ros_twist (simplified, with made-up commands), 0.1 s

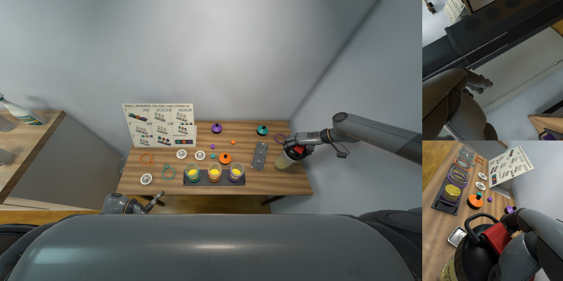R 456 -426 1026, 0 0 -100, 39 92 0, 92, tips 17 -12 121, 28 97 124, 6 96 125, -16 86 121. L 204 206 930, 45 -86 -23, 89 45 6, 96, tips 17 20 118, 30 -112 121, 6 -115 120, -19 -114 117. Base. Head 0 58. Camera 119 0 1655, 53 0 -85, 0 -100 0

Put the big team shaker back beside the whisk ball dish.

right_twist: {linear: {x: 0.080, y: -0.063, z: -0.006}, angular: {x: -0.02, y: 0.03, z: -0.70}}
right_gripper: {position: 0.077}
right_thumb: {thumb_x: 0.000, thumb_y: 0.000, thumb_z: 0.000}
right_index: {index_x: 0.000, index_y: 0.000, index_z: 0.000}
right_middle: {middle_x: 0.000, middle_y: 0.000, middle_z: 0.000}
right_ring: {ring_x: 0.000, ring_y: 0.000, ring_z: 0.000}
left_twist: {linear: {x: 0.000, y: 0.000, z: 0.000}, angular: {x: 0.00, y: 0.00, z: 0.00}}
left_gripper: {position: 0.096}
left_thumb: {thumb_x: 0.000, thumb_y: 0.000, thumb_z: 0.000}
left_index: {index_x: 0.000, index_y: 0.000, index_z: 0.000}
left_middle: {middle_x: 0.000, middle_y: 0.000, middle_z: 0.000}
left_ring: {ring_x: 0.000, ring_y: 0.000, ring_z: 0.000}
cmd_vel: {linear: {x: 0.000, y: 0.000}, angular: {z: 0.00}}
head: {pan: 0.00, tilt: 0.00}
